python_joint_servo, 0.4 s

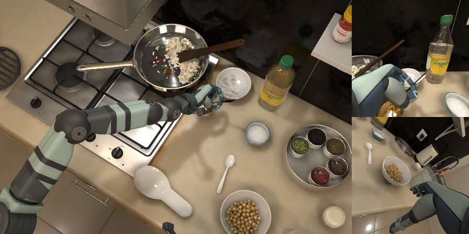R joints 134 -5 57 82 57 -11 -2, 561 34 129, 0 0 -100, 100 0 0, 81, tips 13 -10 103, 18 89 104, 3 90 105, -11 90 102. L joints 125 38 13 68 10 9 32, 717 469 103, 72 -30 -63, -43 -90 -6, 0, tips 15 -31 91, 16 -44 92, 5 -38 53, -9 -36 47. Torso joints 691. Camera 464 -82 1388, 7 38 -92, 98 -22 -2
right.servo_j([2.330, -0.084, 0.989, 1.431, 0.996, -0.189, -0.035])
right.gripper.move(0.081)
right.move_thumb(0.013, -0.010, 0.103)
right.move_index(0.018, 0.089, 0.104)
right.move_middle(0.003, 0.090, 0.105)
right.move_ring(-0.011, 0.090, 0.102)
left.servo_j([2.183, 0.659, 0.223, 1.187, 0.182, 0.160, 0.565])
left.gripper.move(0.000)
left.move_thumb(0.015, -0.031, 0.091)
left.move_index(0.016, -0.044, 0.092)
left.move_middle(0.005, -0.038, 0.053)
left.move_ring(-0.009, -0.036, 0.047)
torso.move(0.691)

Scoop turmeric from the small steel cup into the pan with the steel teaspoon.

right.servo_j([2.330, -0.085, 0.988, 1.429, 0.996, -0.189, -0.035])
left.servo_j([2.151, 0.750, 0.254, 1.311, 0.055, 0.506, 0.650])
left.move_thumb(0.017, -0.039, 0.086)
left.move_index(0.017, -0.038, 0.089)
